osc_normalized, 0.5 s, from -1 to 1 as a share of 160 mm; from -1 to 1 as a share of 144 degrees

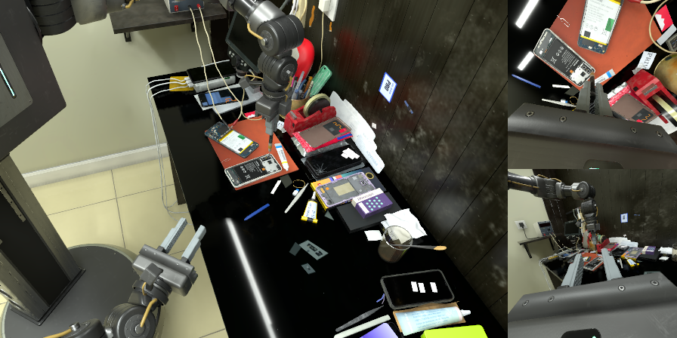R 486 82 195, 1 99 11, 100 -2 6, 34. L 486 505 119, 0 0 -100, 16 99 0, 9. Camera 763 -273 879, -25 61 -75, 91 42 4

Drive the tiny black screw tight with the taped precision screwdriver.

[0.000, 0.000, 0.000, 0.000, 0.000, 0.000, 0.38, 0.002, 0.007, 0.000, 0.000, -0.001, -0.417, 1.00]
